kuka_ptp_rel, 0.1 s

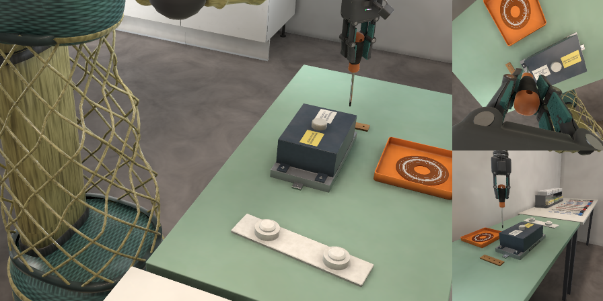R joints 88 21 90 82 -91 -85 -74, 833 53 1096, 1 8 -100, -69 -72 -7, 30. Torso joints 806. Camera 1088 -1362 1701, -32 78 -54, 92 40 3

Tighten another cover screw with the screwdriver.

PTP_REL {A1 -0.34, A2 -1.11, A3 -0.56, A4 -0.85, A5 -0.27, A6 0.18, A7 -10.96}
GRIP(21.1)
